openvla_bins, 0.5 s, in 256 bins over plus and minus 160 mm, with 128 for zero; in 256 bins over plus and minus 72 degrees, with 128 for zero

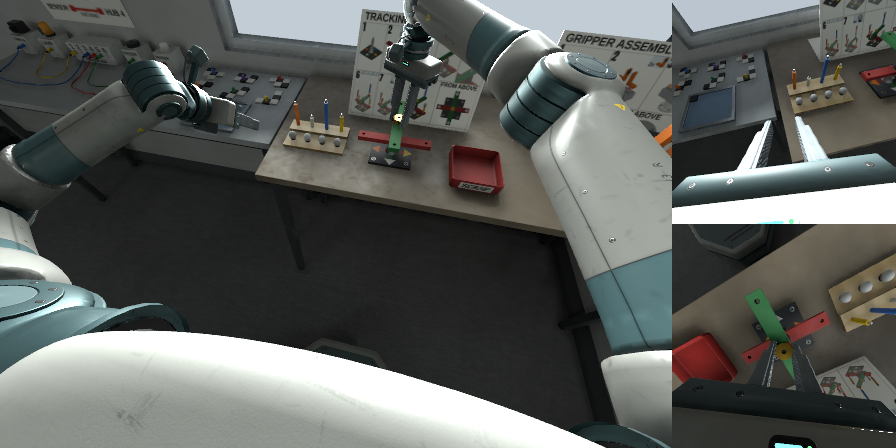R 178 -297 715, 0 54 84, -65 -64 41, 29. L -236 -266 667, 23 -18 95, 94 28 -18, 42. Base. Camera 567, 0 -54 -84

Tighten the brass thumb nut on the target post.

128 128 127 128 163 182 46 128 128 128 128 128 128 83 128 128 128
